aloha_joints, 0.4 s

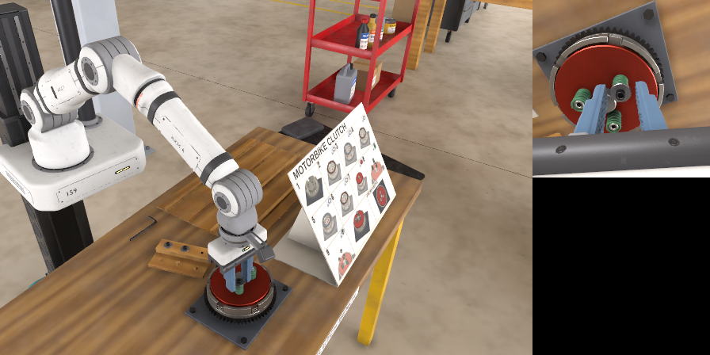R joints -3 54 64 0 62 7, 748 36 103, -1 1 -100, -7 -100 -1, 29. Torso joints 491. Base. Camera 1215 -395 803, -56 60 -57, 72 69 3
[-0.050, 0.942, 1.115, 0.009, 1.090, 0.116, 0.27, 0.491, 0.000, 0.000, 0.000]

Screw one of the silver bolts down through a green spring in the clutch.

[-0.050, 0.942, 1.114, 0.007, 1.093, -0.881, 0.27, 0.491, 0.000, 0.000, 0.000]
